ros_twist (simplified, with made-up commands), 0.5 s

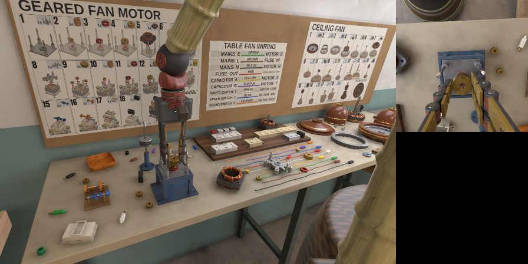R 394 434 124, 0 0 -100, -42 91 0, 33. Camera -174 368 459, 91 -1 -41, 1 -100 4

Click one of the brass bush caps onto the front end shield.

twist: {linear: {x: 0.001, y: 0.001, z: -0.032}, angular: {x: -0.02, y: 0.05, z: 0.00}}
gripper: {position: 0.022}
